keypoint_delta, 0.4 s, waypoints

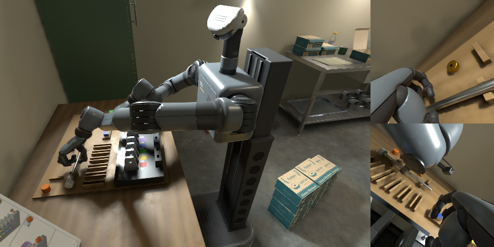R -289 590 828, -5 100 -2, -98 -5 -17, 19, tips 17 21 108, 26 71 109, 6 44 74, -13 40 66. L -446 645 623, 10 97 -24, 86 4 51, 13, tips 17 -25 108, 26 -66 109, 6 -44 73, -13 -41 64. Base. Camera 673, 1 56 83, 100 -2 0

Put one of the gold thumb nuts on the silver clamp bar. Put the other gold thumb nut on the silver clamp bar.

R500500500495500499504501501t500500500i500500500m500500501r500500500 L500479499496500498504501503t500498500i500501501m500500502r500500502 B500500500
